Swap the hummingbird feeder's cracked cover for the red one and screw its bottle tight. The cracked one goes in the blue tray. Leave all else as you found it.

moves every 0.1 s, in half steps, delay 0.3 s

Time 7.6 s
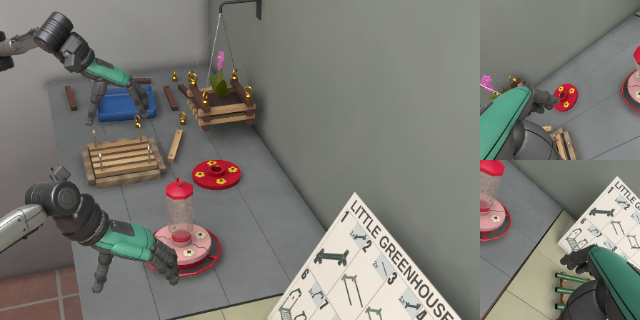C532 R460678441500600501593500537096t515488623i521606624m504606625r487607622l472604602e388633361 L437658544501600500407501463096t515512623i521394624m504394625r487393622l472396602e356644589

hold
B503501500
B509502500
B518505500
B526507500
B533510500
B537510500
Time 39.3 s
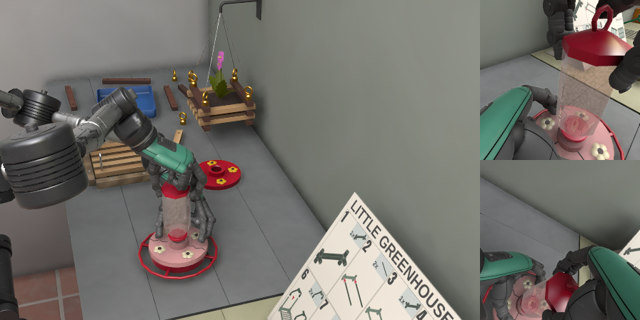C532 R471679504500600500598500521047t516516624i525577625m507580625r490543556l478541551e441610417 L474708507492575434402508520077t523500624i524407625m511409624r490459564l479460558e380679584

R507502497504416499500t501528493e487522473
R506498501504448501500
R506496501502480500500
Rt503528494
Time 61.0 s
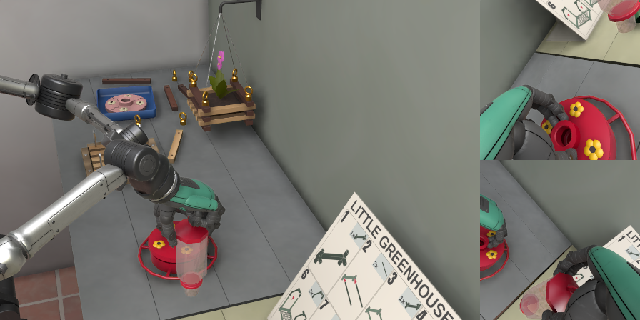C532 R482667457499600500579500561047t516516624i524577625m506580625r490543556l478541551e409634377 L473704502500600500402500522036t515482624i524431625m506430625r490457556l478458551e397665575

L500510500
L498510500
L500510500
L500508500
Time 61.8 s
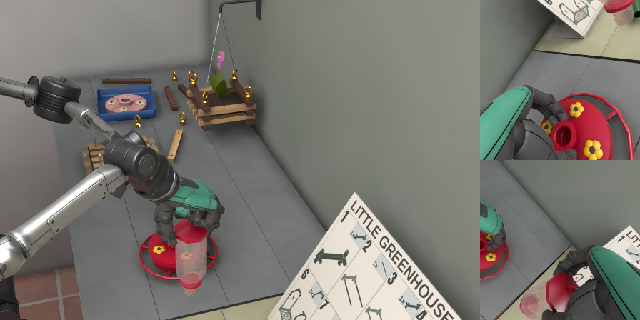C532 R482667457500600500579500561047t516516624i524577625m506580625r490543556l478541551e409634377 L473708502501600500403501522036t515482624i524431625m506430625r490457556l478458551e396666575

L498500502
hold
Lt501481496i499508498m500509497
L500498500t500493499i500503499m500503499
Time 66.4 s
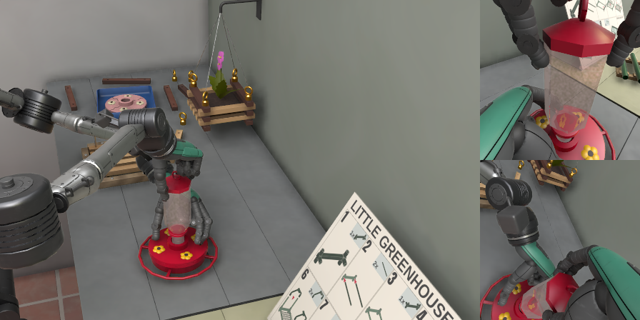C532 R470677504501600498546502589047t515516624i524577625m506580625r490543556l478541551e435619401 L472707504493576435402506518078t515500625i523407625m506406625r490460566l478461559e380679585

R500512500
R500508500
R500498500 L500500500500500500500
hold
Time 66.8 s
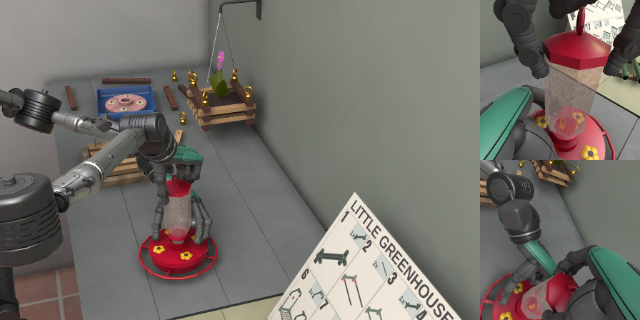C532 R470679504501600498546502589047t515516624i524577625m506580625r490543556l478541551e435619401 L472707504493576435402506518078t515500625i523407625m506406626r490460566l478461559e380679585

Lm499501500
hold
hold
hold
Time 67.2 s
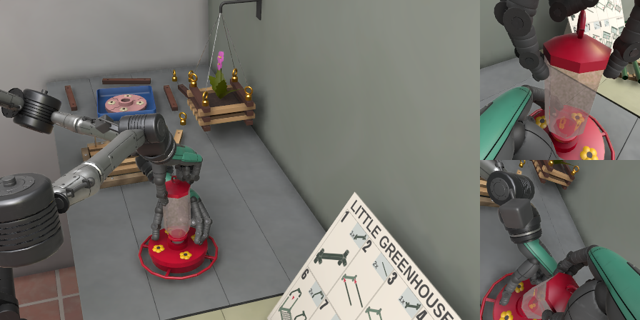C532 R470679504501600498546502589047t516516624i524577625m506580625r490543556l478541551e435619401 L472707504493576435402507518078t515500625i523407625m506407626r490460566l478461559e380680585

R500500500500512500500t502531492i498486497m499485496 L500508500
R500500498498528500500 L502516502
R500502498498558500500 L499524504
R500502500498584502500 L499530506m499500500
R500504500498604502500t502531491i499484497m500484496 L499530504t496499499
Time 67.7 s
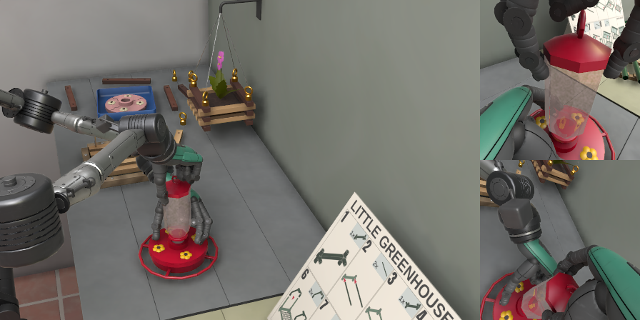C532 R470679504501600498546501589047t516516624i524577625m506580625r490543556l478541551e435619401 L472707504493576435402506518078t515500625i523407625m506407626r490460566l478461559e380679585

R502504498498612502500 Lt494499499m497499500
R500504498498616502500 Lt491499500
R498504498497616503500 Lt490498500
R498504498497616503500 Lt489498500m495499502
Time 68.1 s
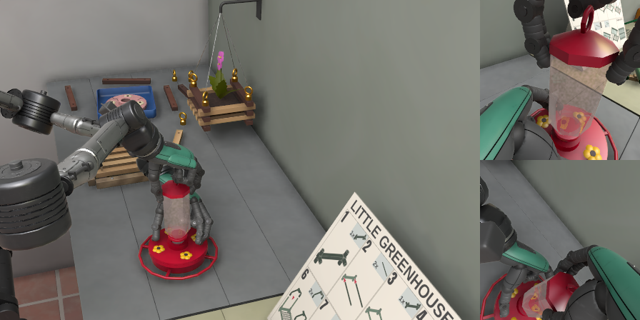C532 R470679504500600497585501553047t516518624i524578625m505581625r490543556l478541551e438616407 L473708505494575434402508518078t521500624i523407625m509408624r490460566l478461559e380680585

R497504495497616505500t500529492i497482497m500482496 Lt488498500m495498502
R495504497497616505500e513490599 Lt487497500m494498502
R494504499497616505500e501474600 Lt486496499
R494502499497616505500e492468594 Lt485496499m493497502
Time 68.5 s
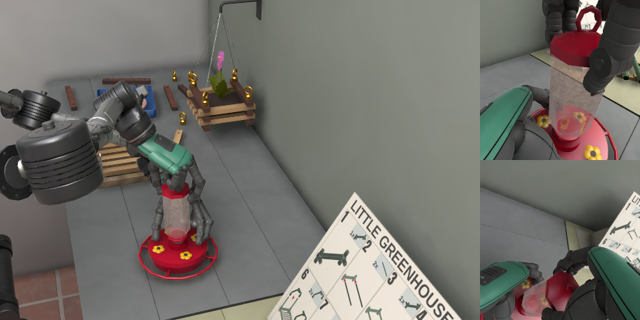C532 R471679504499600500597501476047t518518624i525579625m505581625r490543556l478541551e445612426 L473708505494575434402508518079t521501624i523407625m509408624r490460566l478461559e380680585

R494502501499616506500e495490572 Lt485495499m493496502
R494502501501616506500e495498560 Lt485495499m492496502
R493502503503616507500t497529492m500483496 Lt485494499
R493502505503616505500e504518528 Lt485494499m492495501
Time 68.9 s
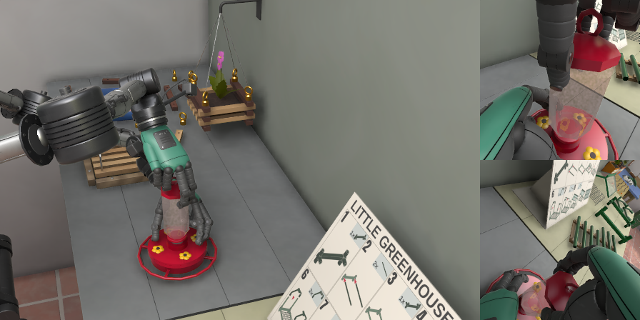C532 R471679503499600500551500414047t519518624i525579625m506581625r490543556l478541551e446608445 L473708504494575434402508518079t519502624i523407625m509409625r490460566l478461559e380680585

R493502505501616504500t495530492 Lt486493499m492494501
R495502505501614504500 Lt486493499
R495502505503614505500 Lm493493501
R496502507505616505500t494531491i498484497m500485496
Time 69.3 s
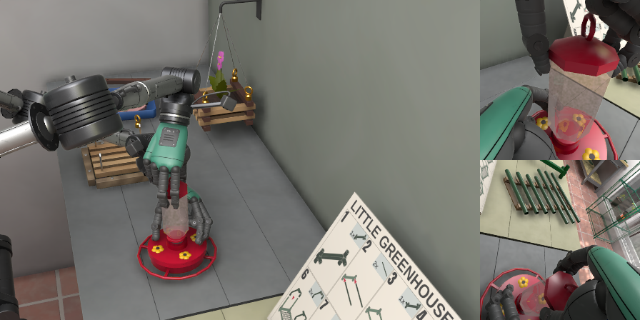C532 R471679503500600501483501401047t520517624i525578625m506580625r490543556l478541551e446610453 L473708504494575434402508518078t516502624i523407625m507409625r490460566l478461559e380680585

R496500507505616505500 Lt487494500m494493501
R498500508503616505500
R498500508503616503500i497487498m499486497 Lm495493501
R500500508503616503500
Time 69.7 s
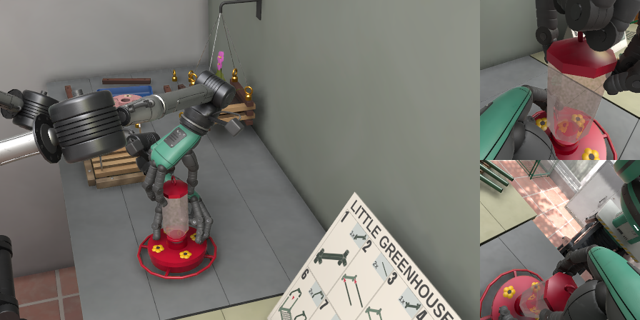C532 R470680503502600502413502451047t519516625i525576625m506579625r490543556l478541551e448614449 L473707504494575434402508518078t515500624i523407625m505408625r490460566l478461559e380680585

R500498508503616503500e478484401 Lm496493501
R502498509503616503500e470482401
R504498509503616503500e466490403 Lm497494501
R505500507502616502500e463502406 Lt487497498
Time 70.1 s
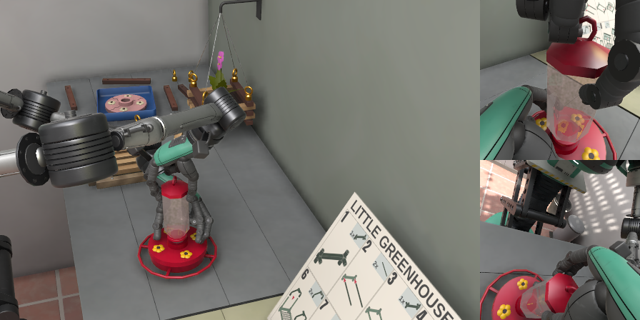C532 R470680502503600500404503528047t516515624i525576625m506579625r490543556l478541551e447614433 L473707505494575434402508518077t515498625i523407625m504407625r490460566l478461559e380680585

R507498508502614500500t501533491 Lt489500499m499495501
R507498506502606500500e460472446 Lt497497500i500502500m501503500
R507498506502596500500e461444473 Lt499493501i500504501m501509500r500500497l501499498
R507498506502580500500e467428503 Lt498488500i500507501m500512500
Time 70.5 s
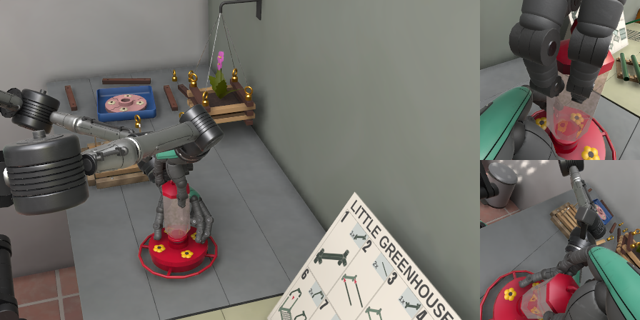C532 R469680503503600499445503583047t514515624i525576625m506579625r490543556l478541551e441612414 L473707505494575434402507517077t515497625i523407625m504404625r490460566l478461559e380680585

R505498503502548500500 Lt496489500i500505500m498511500r500500497l501499497
Lt495491500i500502500m497509501r500500497
R506498501500504500500 Lt494496500i500498500m497508501r500500497l500500498
Rt504532491i498486497 Lt494500500i500496500m497506501r500500497l500500498
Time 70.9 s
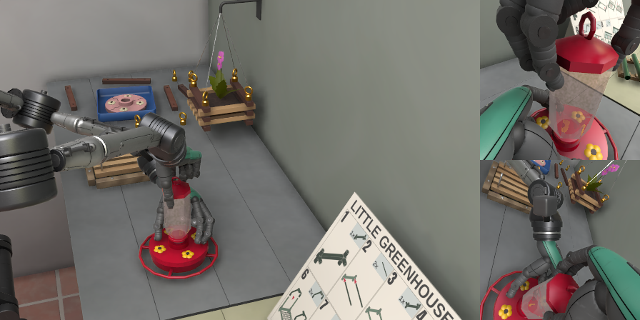C532 R469681503502600497518502598047t513516624i525576625m506580625r490543556l478541551e434603408 L473708505494575435402507518074t521496625i523412626m509403625r490460564l479460558e380680585

Lt494502500i500496500m497503501l500500498
Rt503529493i498487498m500486496 Lt494505500r500499499l500499498
R506498501500498500500t501514498i499494499m500494499 Li500498500m497501501r500498500l500499500
R504500501500496500500t499500500i500501500m500501500 Lt494506499r500499502l500500502
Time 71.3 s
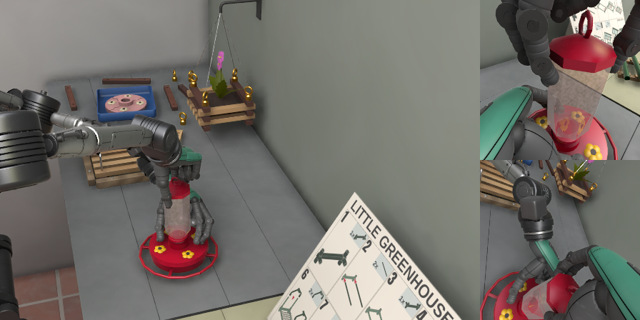C532 R469681503502600498527502596047t513516624i525576625m506580626r490543556l478541551e432600409 L473708505494575434402508518067t522491625i523412626m509407624r490460560l479460555e380680585

R504502501500494500500t499499500 Li500498499
R504502499500492500500t499499500i500502500m500502500 Lr500500502l501501502
R504502499500486500500t499499500i500502500m500502500 Lt494506500r500500502l501501502
R502502498500480500500t499497500i500504500m500504500
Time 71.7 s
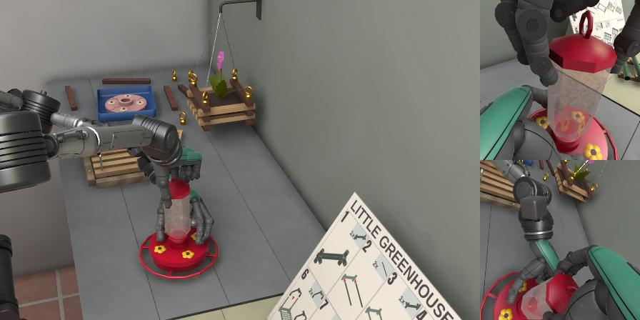C532 R469681503502600498525502597049t514514624i525577626m506580626r490543556l478541551e433600409 L473708505494575434402508518069t522492625i523409626m509407624r490459560l478459554e380680585

R502502500500454500500t500491500i500509500m500509500r500498503l500500503e521562486 Lr500500502
R502504498498424500500i499508500m500506500l500499503e534586495 Lm497500501l500500501
R505504495500402500500t501496500m500502500r500498506l501498506
R505502497500392500500t501500500m500498500r500500504l500498504
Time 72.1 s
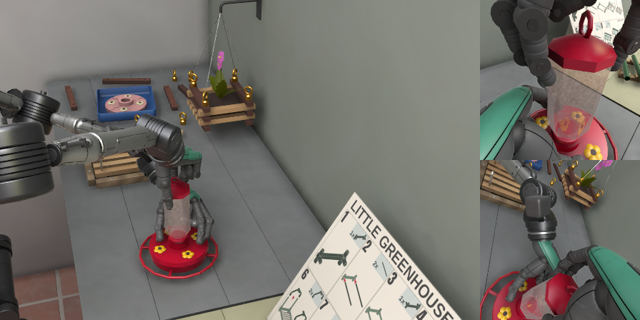C532 R469680504503600498516501599055t514512624i525580626m506583626r490543556l478541551e434604408 L473708505495575434402508517071t522493625i523407625m509407624r490459563l479460557e379680585

R502502500502386498500r500500503l500500503
R502502502502384498500t501501500r500500502l500500502
R502502500500384498500r500500502
R502502500498386498500r500500502e527504602
